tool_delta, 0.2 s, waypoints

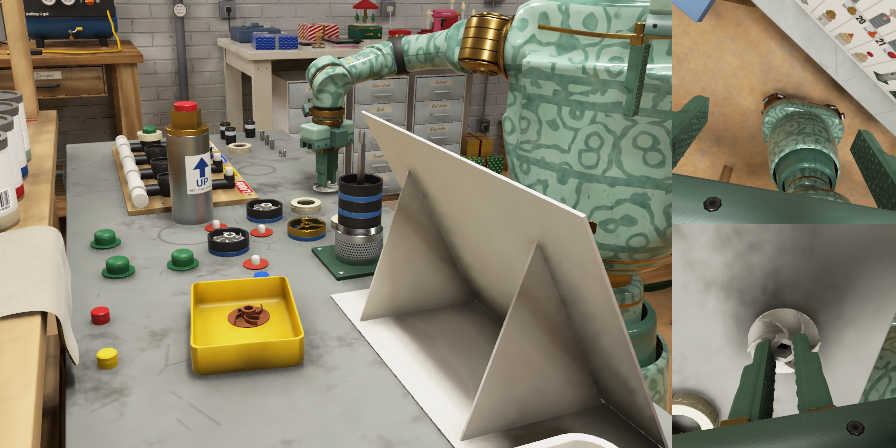R -14 402 1322, -1 100 1, 72 0 69, 16. L 365 125 658, 0 100 0, -76 0 65, 110. Base. Camera 430, 1 36 93, 100 -1 0

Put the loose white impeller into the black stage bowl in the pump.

R500500486500500501485 L500500500 B500500500
